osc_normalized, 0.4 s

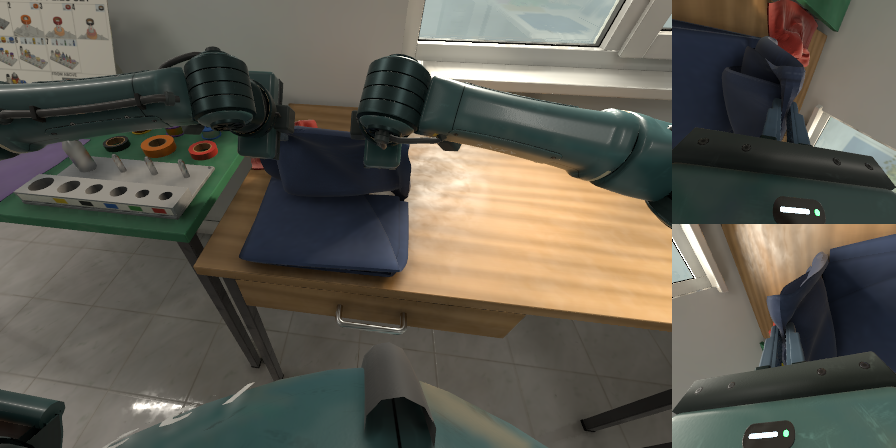R 562 7 935, 76 3 -65, -65 -3 -76, 8. L 560 178 940, 79 1 -62, 62 1 79, 9. Base. Head 9 46. Camera 109 12 1192, 69 11 -72, 15 -99 0

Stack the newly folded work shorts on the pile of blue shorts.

[-0.207, -0.003, -0.178, -0.006, 0.008, 0.037, 0.90, -0.201, 0.004, -0.185, 0.004, -0.028, -0.001, 0.92, 0.000, 0.000, 0.000, 0.000, 0.000]
